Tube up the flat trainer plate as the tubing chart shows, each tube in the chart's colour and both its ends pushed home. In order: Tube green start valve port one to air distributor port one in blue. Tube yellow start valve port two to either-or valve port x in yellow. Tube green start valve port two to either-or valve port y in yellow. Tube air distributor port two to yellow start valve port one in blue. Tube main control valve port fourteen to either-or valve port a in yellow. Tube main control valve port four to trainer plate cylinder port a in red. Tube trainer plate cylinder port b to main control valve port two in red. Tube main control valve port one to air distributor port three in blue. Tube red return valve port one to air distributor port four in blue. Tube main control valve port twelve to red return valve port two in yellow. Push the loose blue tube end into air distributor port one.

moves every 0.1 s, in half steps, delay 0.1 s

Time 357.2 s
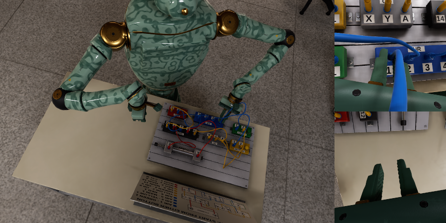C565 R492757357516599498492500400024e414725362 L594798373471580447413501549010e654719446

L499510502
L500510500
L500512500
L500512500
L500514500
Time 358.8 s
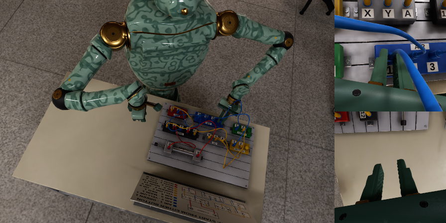C565 R492757357516599498492500400024e415725362 L594802373471580447413501549010e653721446

L500510500
hold
hold
L501500498500500500500
hold
hold
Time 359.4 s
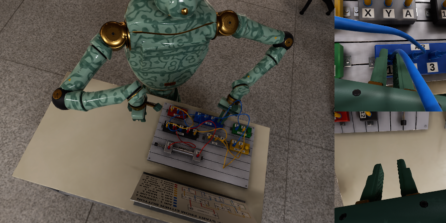C565 R492757357516599498492500400024e414725362 L594802373471580447413501548010e653721446

hold
R500500500 L500500500500500500500
hold
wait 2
L500500500500500500513
hold
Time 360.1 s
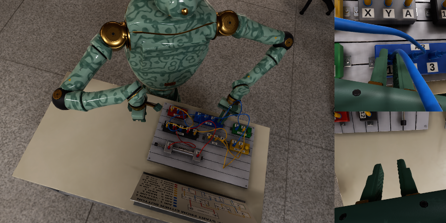C565 R492757357516599498492500400024e414725362 L594802373471580447413500549024e653721445

hold
L507494512503500499500
L517490531505500496500
L531478550505500496500
L541466564503500499500
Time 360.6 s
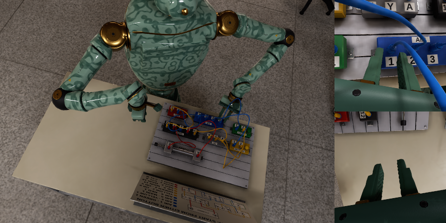C565 R492757357516599498492500400024e415725362 L597801378472582449413501549023e654719448

L545458569502500501500
L546458570
L546460568
L543462561
L537468549
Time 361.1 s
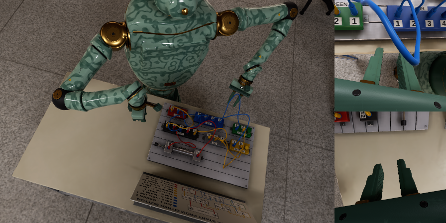C565 R492757357516599498492500400024e414725362 L610788398472582450412500548023e651697474

L529476539
L517484524
L506494509
hold
hold
